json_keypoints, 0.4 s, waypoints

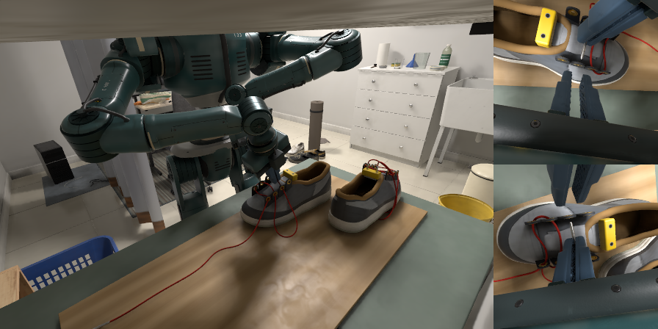R 381 -5 123, -20 39 -90, -5 91 41, 2. L 316 1 125, 49 2 -87, -1 -100 -3, 12. Base. Camera 832 -354 447, -77 46 -45, 53 85 -6
{"right": {"points": [404.6, -52.2, 231.0, 381.1, -15.0, 118.8, 380.1, 5.4, 128.0]}, "left": {"points": [257.2, -2.3, 229.1, 316.2, -15.5, 124.2, 316.4, 16.9, 125.2]}, "base": [0.0, 0.0, 0.000]}

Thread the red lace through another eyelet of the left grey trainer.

{"right": {"points": [405.6, -52.2, 223.0, 382.0, -13.9, 111.3, 381.1, 4.3, 119.5]}, "left": {"points": [253.2, -3.7, 211.1, 317.5, -15.6, 109.2, 317.9, 16.7, 110.8]}, "base": [0.1, 0.1, 0.000]}
